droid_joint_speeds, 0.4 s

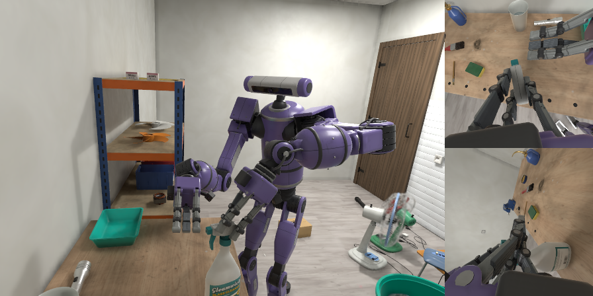R joints 60 0 3 79 -144 57 -124, 774 106 1126, 67 67 -32, -18 -28 -94, 0. L joints 96 74 -80 94 86 -46 21, 714 197 1140, 55 -27 -79, -43 -90 1, 24. Torso joints 516. Camera 1228 557 1529, -77 -58 -26, -61 79 5

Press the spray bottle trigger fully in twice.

[0.36, 0.14, 0.03, -0.59, 0.35, 0.32, -0.26, 1.00, 0.00, 0.01, 0.00, 0.00, 0.00, 0.00, 0.00, 1.00, -0.001]
